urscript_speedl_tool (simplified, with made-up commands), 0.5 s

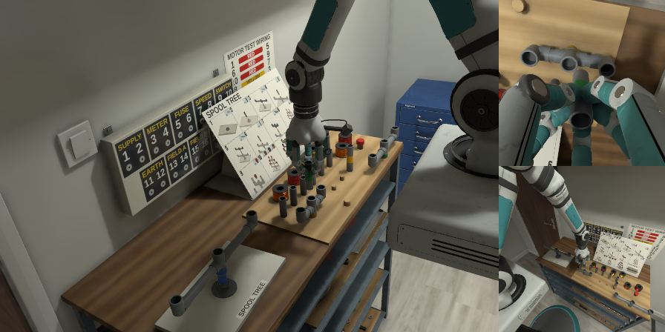R 92 590 986, 0 100 0, -98 0 -20, 13, tips 0 -15 146, 13 -5 146, 8 12 146, -9 12 146, -15 -5 146. Base. Camera 767, -5 50 86, 100 10 0

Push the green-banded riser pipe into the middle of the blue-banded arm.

speedl(in_tool([0.169, 0.166, -0.043, 0.00, 0.00, 0.08]), a=5)
rq_move(255)
set_thumb([0.000, 0.000, 0.000])
set_index([0.000, 0.000, 0.000])
set_middle([0.000, 0.000, 0.000])
set_ring([0.000, 0.000, 0.000])
set_little([0.000, 0.000, 0.000])
set_base([0.000, 0.000, 0.000])
